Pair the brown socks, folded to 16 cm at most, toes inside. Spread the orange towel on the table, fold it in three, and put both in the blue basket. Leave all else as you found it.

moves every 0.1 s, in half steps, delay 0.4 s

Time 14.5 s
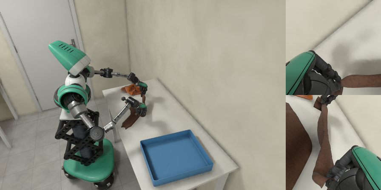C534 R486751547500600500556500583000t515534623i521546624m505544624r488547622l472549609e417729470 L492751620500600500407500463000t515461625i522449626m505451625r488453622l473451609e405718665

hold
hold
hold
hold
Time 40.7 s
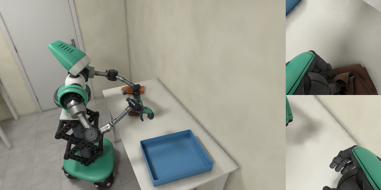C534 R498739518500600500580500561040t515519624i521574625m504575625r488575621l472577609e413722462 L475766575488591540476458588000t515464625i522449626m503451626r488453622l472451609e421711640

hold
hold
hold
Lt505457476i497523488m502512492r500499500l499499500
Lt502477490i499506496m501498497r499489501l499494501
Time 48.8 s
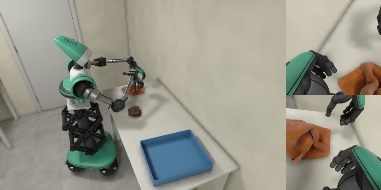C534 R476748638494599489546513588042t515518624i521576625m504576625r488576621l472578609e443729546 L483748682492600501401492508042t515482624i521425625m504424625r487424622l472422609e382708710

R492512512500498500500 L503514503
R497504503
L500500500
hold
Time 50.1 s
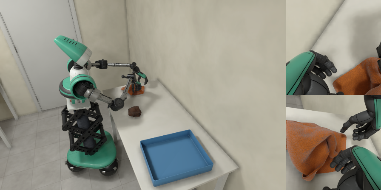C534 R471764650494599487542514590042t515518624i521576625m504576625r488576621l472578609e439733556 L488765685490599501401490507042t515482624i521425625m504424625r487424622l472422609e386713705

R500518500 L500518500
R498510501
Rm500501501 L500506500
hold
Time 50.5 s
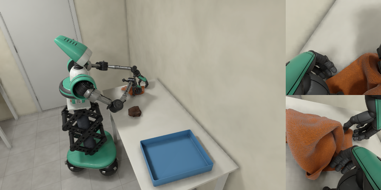C534 R471773649494599487542514590042t515518624i521576625m504576625r488576621l472578609e437736555 L489774685490599501401490507042t515482624i521425625m504424625r487424622l472422609e387717702

Ri501501501
Ri501502501m500502501
R501508497 L498504501t501495500i500504500m500505500r500505500l500506500
R502506495498498501500 L496506500
R506506489498496501500 L494506500t500495500i500504500r500505500l500506500
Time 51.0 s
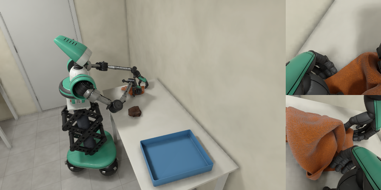C534 R471774650495599488543513590041t515518624i521575625m504575625r488576621l472578609e436737555 L489775684490600501401490507043t515482624i521425625m504424625r487424622l472422609e387717702

R510506483497492503500m500502501 L492506501501500502500t500495500i500504500m500505500r500505500l500506500
R516506476497488503500 L492506501i500504500r500505500l500505500
R520506470496486502500 L492506501500500504500t500496500i500504500m500505500r500505500l500505500
R523504467498486501500 Lt500496500i500504500m500505500r500505500l500505500
R524504469498486501500 L494506500t500496500i500504500m500505500r500505500l500505500
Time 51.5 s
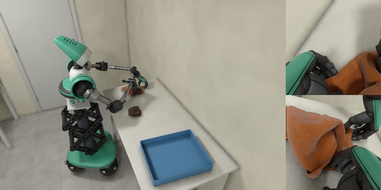C534 R472774649495599488541513590043t515518624i521576626m504576625r488576621l472578609e437737554 L488775684490600501401490507035t515479624i521429625m504429625r487429622l472429609e386718702

R525504471496484502500 L492506501t500496500i500504500m500505500r500505500l501505500
R526504474496484502500 L492506501501500502500t501496500i500504500m500505500r500505500l501505500
R527504476498484501500i499500500 L492506501t501496500i500504500m500505500r500505500l500505500
R530504477498484501500 L492506501t501497500i500504500m500505500r500505500l500504500
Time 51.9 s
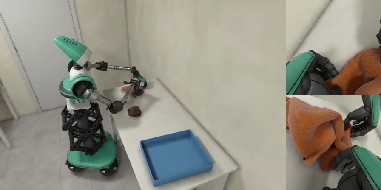C534 R476774643495599488532513594043t515518624i522577626m504577626r488576621l472578609e438736551 L487775684488599501401488507024t515474624i521433625m504435625r487435622l472435609e386718703

R532504478498484501500i499499500m499500500 L492506501499500503500t500497500i500504500m500505500r500505500l500505500
R532504478498482501500m499500499 L493506503t500497501i500505500m500505500r500505500l500505500
R533504480498482501500 L493506503t500497501i500505500m500506500r500505500l500505500
R533504480498484501500 L493506503502500504500t501495500i500506500m500507499r500506500l500505500
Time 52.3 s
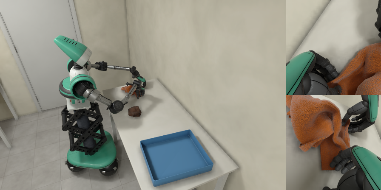C534 R480774638497599487521514597043t515518624i521577626m504577626r488576621l472578609e439734549 L485775685488599501401488507014t515468624i521438625m504441625r487442622l472441609e385718703

R534504484498484501500m500498500 L493506503t501493499i500507499m500508498r500506500l500504500
R533504486497484499500i500499499 Lt500497499i500508499m500506498
R535504490497484499500 Li500509499m500503498
R536504492498484501500 Lt501486496i499508497m500506497
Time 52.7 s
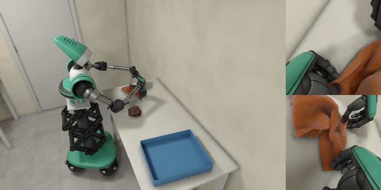C534 R487774635498599486509514599043t515518624i521576626m503578625r488576621l472578609e441732549 L484775685487599501401487507009t514467625i521441626m504444627r487447622l472447609e384718704

R538504493500484500500i500498500 Lt503468488i498516493m501510495
R538504493499484498500 Lt506454477i498523488m501514493
R536504494499484498500 Lt507452473i498525487m502515492
R532504493497486499500i500496500 Lm503516491
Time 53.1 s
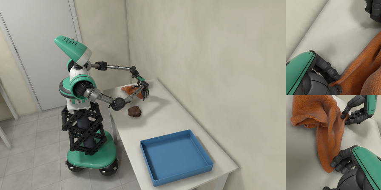C534 R493774632500599486498514599043t515518624i521577625m503576625r488576621l472578609e443729551 L483775685486599501401486507008t515469625i522445627m504446627r487452622l472451609e384717704

R526504496498490501500i500495500 L499508503t507454473i498526487m505516492
R519506494497492499500
R513506495i499493500 Lt507454473
R509506494 Li497527486
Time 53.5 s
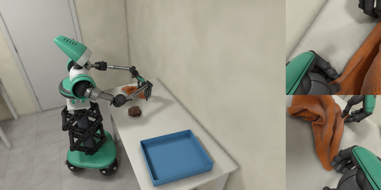C534 R500774632501599487487513598044t515518624i521578625m503576625r488576621l472578609e445725557 L483775685486599501401486507002t514464625i521446626m501447626r487452622l472451609e384717704

Ri499491499
hold
Ri498490499
R502500499500500500500i498490499
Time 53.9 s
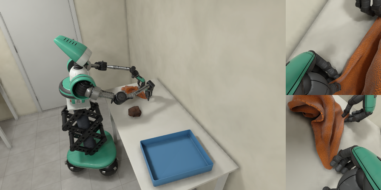C534 R503774631502599487482513597044t515518624i522580626m503576625r488576621l472578609e446721561 L483775685486599501401486507002t515463625i522446626m501447627r487452622l472451609e384718704

R501494497500506500500
R503486497498512501500i499492499
R500476500497522499500i500501500 L499506503
R497470508500528500500i501506501
R492478512502534499500
R491486515502536499500i501504500
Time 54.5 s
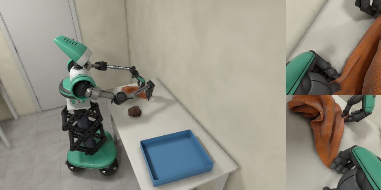C534 R503774631502599487483513598040t515518624i520571625m503576625r488576621l472578609e446722561 L483775685486599501401486507002t515463625i521446626m501447627r487452622l472451609e384718704

R489494515502538499500
R491494515502538499500i500501500
R489496515502538499500
R489494515502538499500
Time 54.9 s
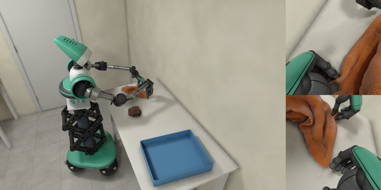C534 R502769632500599487501513599042t515518624i521574626m503576625r488576621l472578609e446723557 L483775685486599501401486507002t515463625i521446626m501447627r487452622l472451609e384717704

R489494515502538499500
R491494515504538498500
R491494515502538499500
R490496513502538499500
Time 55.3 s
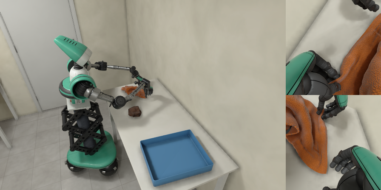C534 R500767635497599488527512595042t515518624i521576625m503576625r488576621l472578609e444727553 L483775685486599501401486507002t515463625i521446626m501447627r487452622l472451609e384717704

R489494515502536499500
R489494515502536499500
R489494515502536499500
R491496515502534499500e497502510
